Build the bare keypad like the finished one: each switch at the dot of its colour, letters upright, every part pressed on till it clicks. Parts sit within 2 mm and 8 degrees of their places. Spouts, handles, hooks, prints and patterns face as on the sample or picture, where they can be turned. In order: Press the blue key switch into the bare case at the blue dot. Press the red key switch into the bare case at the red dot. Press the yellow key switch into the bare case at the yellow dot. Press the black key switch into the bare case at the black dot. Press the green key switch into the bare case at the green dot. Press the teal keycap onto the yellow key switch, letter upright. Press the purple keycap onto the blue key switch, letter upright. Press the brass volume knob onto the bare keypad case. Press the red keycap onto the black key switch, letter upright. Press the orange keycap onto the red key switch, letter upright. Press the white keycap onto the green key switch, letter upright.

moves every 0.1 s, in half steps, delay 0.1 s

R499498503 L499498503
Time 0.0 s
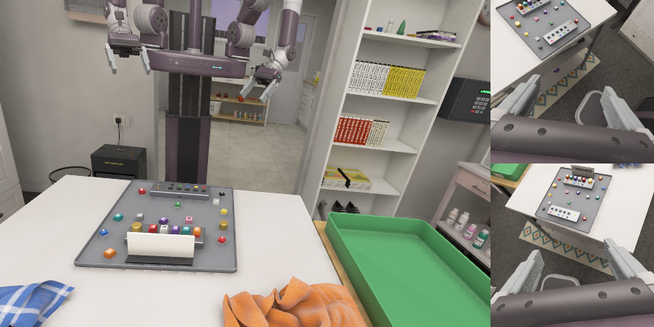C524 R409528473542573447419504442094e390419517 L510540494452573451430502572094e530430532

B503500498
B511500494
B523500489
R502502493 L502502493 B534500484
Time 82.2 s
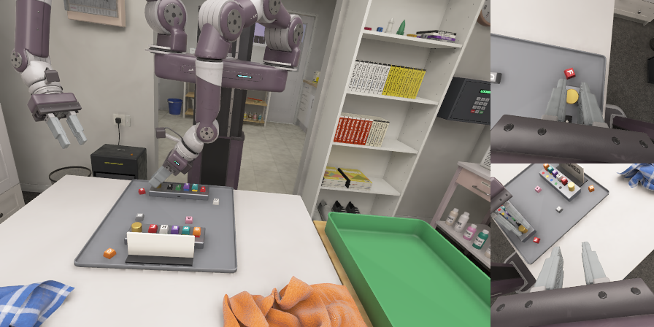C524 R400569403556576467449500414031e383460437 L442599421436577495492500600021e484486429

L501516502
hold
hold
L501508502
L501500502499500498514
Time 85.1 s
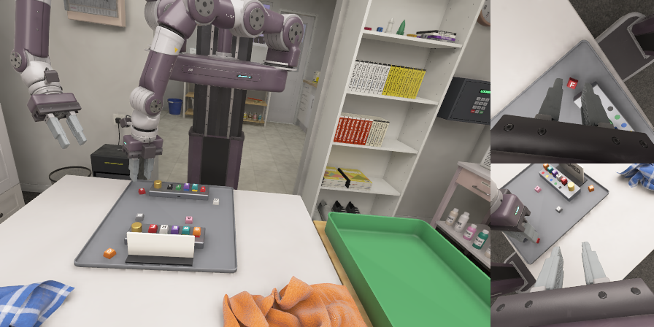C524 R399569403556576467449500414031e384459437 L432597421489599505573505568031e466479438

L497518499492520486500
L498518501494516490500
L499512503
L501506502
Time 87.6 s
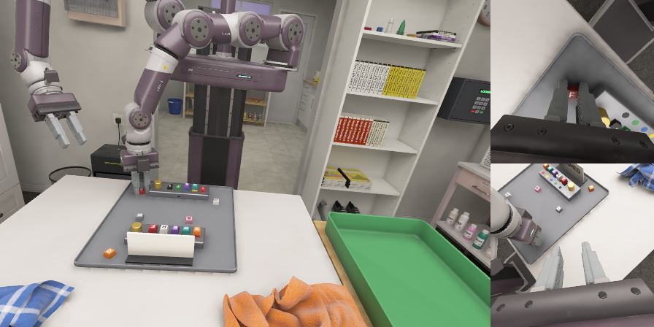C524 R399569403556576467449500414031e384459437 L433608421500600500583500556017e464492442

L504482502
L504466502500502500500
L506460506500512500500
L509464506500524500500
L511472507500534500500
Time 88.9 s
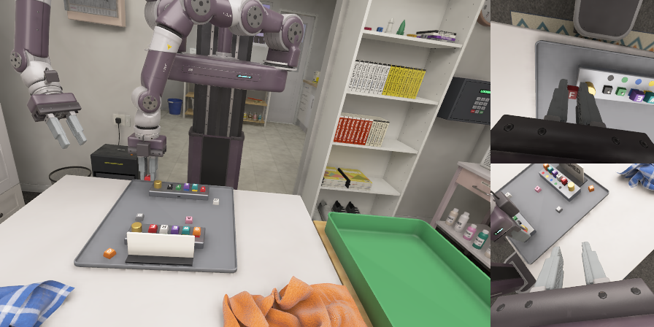C524 R399569403556576467449500414031e384459437 L438597423500600500600500501017e464478441

L513494506500538500500
L513494506500538500500
L513496506500538500500
L512496504502538499500
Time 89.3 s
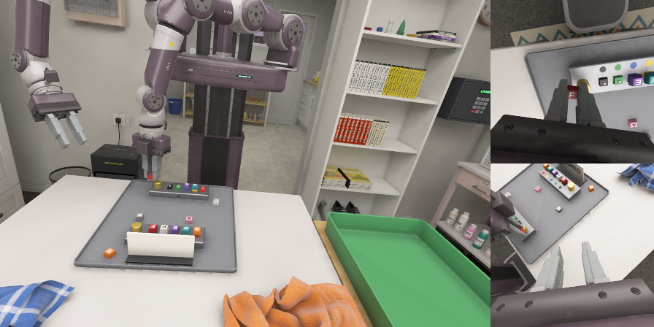C524 R399569403556576467449500414031e384459437 L440596424500600500596500472017e465476441

L512496504502538499500
L514496503500538500500
L514496503500538500500
L512496504500538500500
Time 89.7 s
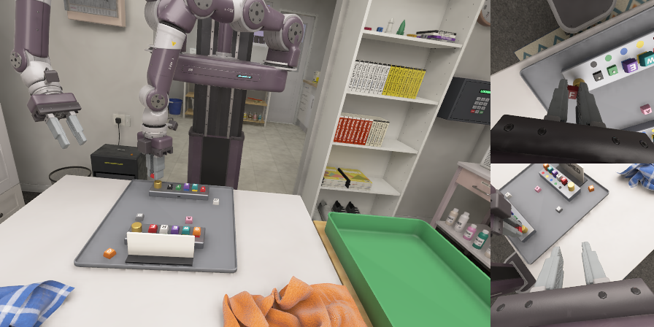C524 R399569403556576467449500414031e384459437 L443596425500600500584500446017e465475440

L512498504500538500500
L514498503500538500500
L514498503500538500500
L511498503500538500500
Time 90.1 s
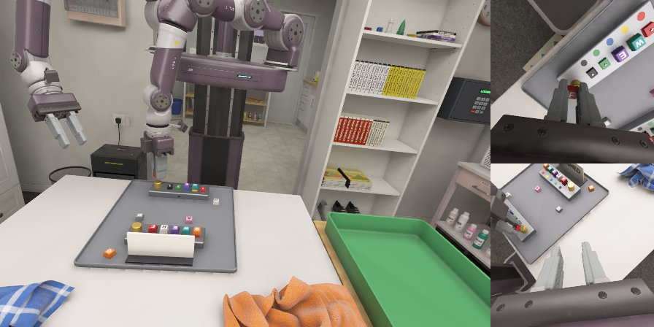C524 R399569403556576467449500414031e384459437 L445595425500600500566500425017e466474440

L509498504500538500500
L511496503500538500500
L511498503500538500500
L511498503500538500500
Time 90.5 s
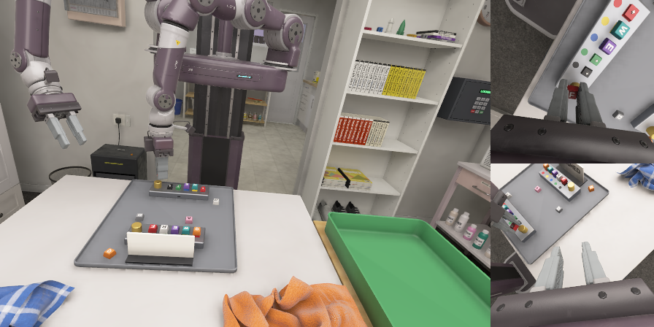C524 R399569403556576467449500414031e384459437 L447595425500600500542499409017e467473439

L511498503501538502500
L510498501501540502500
L508500502500540500500
L508500502500538500500
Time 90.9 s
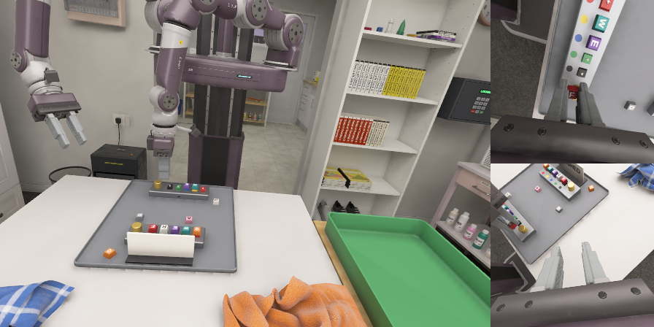C524 R399569403556576467449500414031e384459437 L449595425500600500514500401017e467472439

L508498502500538500500
L508498502500538500500
L508498502500538500500
L508500502500538500500
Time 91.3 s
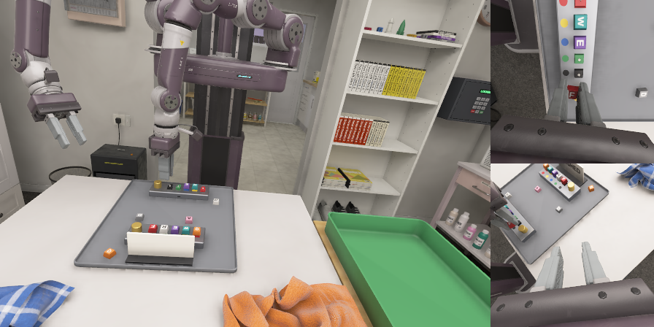C524 R399569403556576467449500414031e384459437 L450595425500600500486500401017e468472438

L508500502500538500500
L507500503500538500500
L507500503500538500500
L507500503500538500500
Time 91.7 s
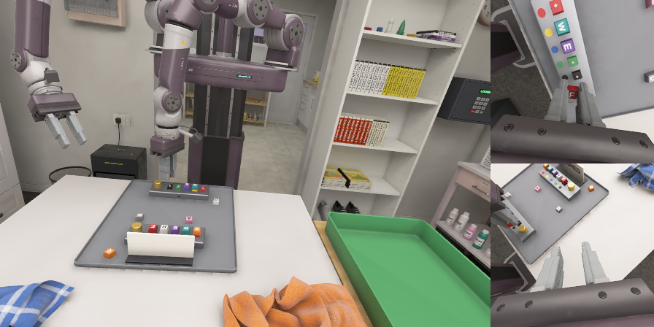C524 R399569403556576467449500414031e384459437 L452596425500600500458500409017e468472438

L506500501500538500500
L506500501500538500500
L507500503501538502500
L505500504501540502500
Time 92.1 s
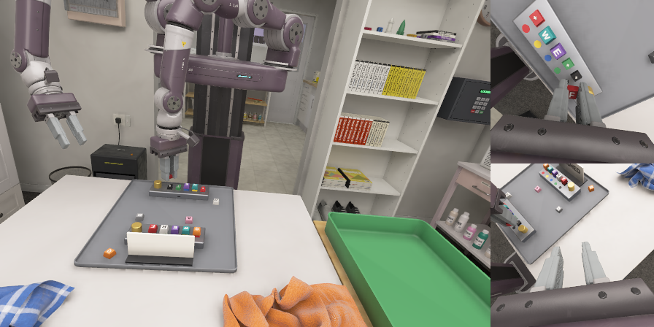C524 R399569403556576467449500414031e384459437 L453596425501600500434500424017e468472438

L505500504500540500500
L505500504498538501500
L505500504498534501500
L504500502500522500500
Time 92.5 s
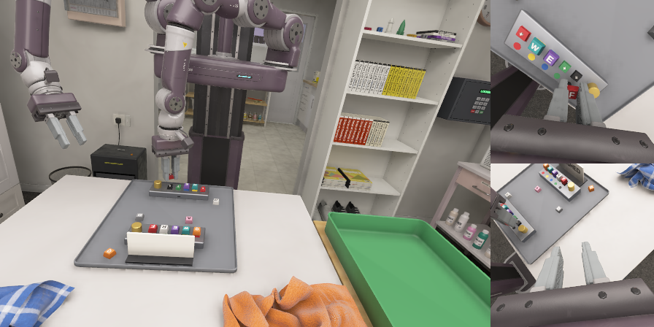C524 R399569403556576467449500414031e384459437 L453597426500600500416500446017e469472437

hold
hold
hold
L502500503500516500500
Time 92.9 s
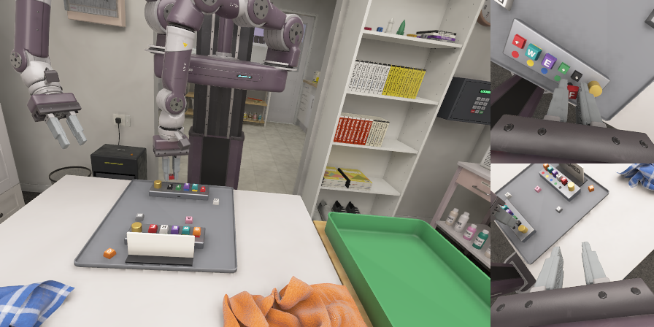C524 R399569403556576467449500414031e384460437 L454597426500600500411500455017e469473437

L503500505500532500500
L504502507500538500500
L504502507501536502500
L505502504501532502500
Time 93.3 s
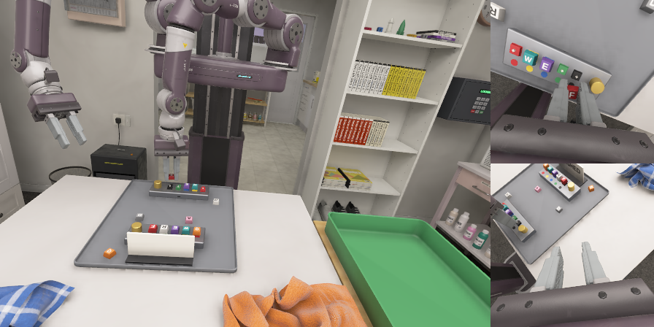C524 R399569403556576467449500414031e384459437 L454597426500600500404500472017e468473438

L504502502500526500500
L502502503500516500500
L502500503500508500500
L502498503498504501500
